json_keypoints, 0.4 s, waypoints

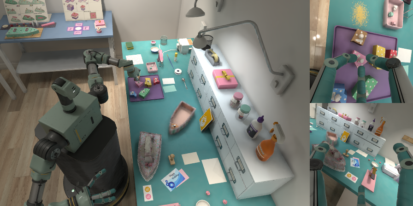R 400 -216 275, 57 82 -7, 81 -58 -12, 142, tips 0 -82 147, 71 41 147, -71 41 147. L 35 669 106, -3 49 -87, 27 84 47, 24, tips 0 20 147, 17 -10 146, -18 -10 146. Base. Camera 717 -453 1304, -27 59 -76, 90 44 3
{"right": {"points": [330.9, -314.3, 283.5, 334.2, -169.5, 284.7, 465.1, -263.1, 265.4], "thumb": [0.0, -81.8, 146.7], "index": [70.7, 40.8, 146.7], "middle": [-70.7, 40.8, 146.7]}, "left": {"points": [39.1, 609.9, 210.2, 41.2, 687.3, 115.9, 29.4, 650.4, 95.5], "thumb": [0.0, 20.1, 146.8], "index": [16.8, -9.6, 146.0], "middle": [-17.6, -10.0, 146.4]}, "base": [0.0, 0.0, 0.000]}

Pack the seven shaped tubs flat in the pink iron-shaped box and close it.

{"right": {"points": [331.1, -314.2, 283.7, 334.4, -169.5, 284.9, 465.3, -263.0, 265.7]}, "left": {"points": [28.8, 614.6, 207.7, 29.5, 693.3, 114.5, 18.6, 656.5, 93.6], "thumb": [0.0, 20.2, 146.8], "index": [16.8, -9.2, 146.1], "middle": [-17.1, -10.4, 146.5]}, "base": [0.1, -0.1, 0.000]}
